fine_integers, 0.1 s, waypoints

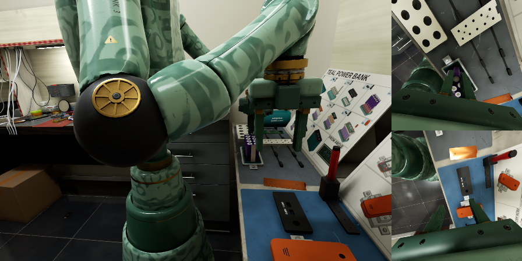R 315 -289 176, 0 0 -100, 99 -13 0, 57. L 360 46 73, 0 1 -100, 61 -79 -1, 17. Base. Camera 173 -648 338, -3 94 -33, 100 1 -6
31514,-28891,17555,23619,20667,50,5719,36000,4647,7349,-29611,-10059,-18,1674,0,0,0

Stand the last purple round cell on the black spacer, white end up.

31509,-28882,17559,23732,20758,-12,5719,35920,4672,7099,-29684,-10231,-134,2674,-59,-10,0
